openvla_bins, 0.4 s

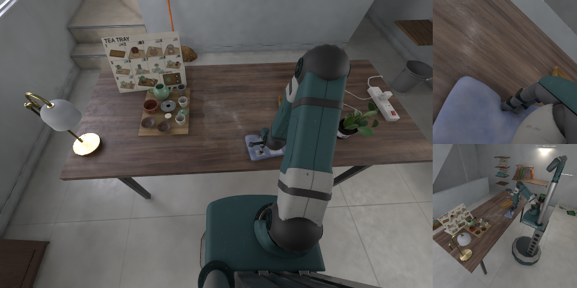R 233 -3 953, 1 52 86, 16 -84 51, 96, tips 16 -8 122, 21 98 126, 4 107 125. Base. Head 0 60. Camera 848, 0 -50 -87

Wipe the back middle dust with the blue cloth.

51 132 126 128 104 89 247 128 128 128 128 128 128 128 127 129 128 128 128 128 128
